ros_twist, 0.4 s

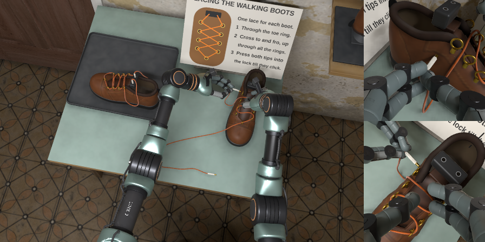R 752 4 921, 42 30 -86, 73 -67 13, 8, tips 0 -13 145, 12 12 147, -12 12 146. L 786 95 863, 37 -79 -49, -86 -49 13, 0, tips 0 4 146, 12 -5 147, -12 -4 147. Base. Camera 131 58 2144, 34 11 -93, 34 -94 1

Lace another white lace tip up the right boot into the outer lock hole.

right_twist: {linear: {x: -0.026, y: -0.063, z: 0.040}, angular: {x: 0.00, y: 0.00, z: 0.00}}
right_gripper: {position: 0.009}
right_thumb: {thumb_x: 0.000, thumb_y: 0.000, thumb_z: 0.000}
right_index: {index_x: 0.000, index_y: 0.000, index_z: 0.000}
right_middle: {middle_x: 0.000, middle_y: 0.000, middle_z: 0.000}
left_twist: {linear: {x: -0.012, y: 0.032, z: 0.041}, angular: {x: 0.00, y: 0.00, z: 0.00}}
left_gripper: {position: 0.000}
left_thumb: {thumb_x: 0.000, thumb_y: 0.004, thumb_z: 0.000}
left_index: {index_x: 0.000, index_y: -0.003, index_z: 0.002}
left_middle: {middle_x: 0.000, middle_y: 0.000, middle_z: 0.000}
cmd_vel: {linear: {x: 0.000, y: 0.000}, angular: {z: 0.000}}
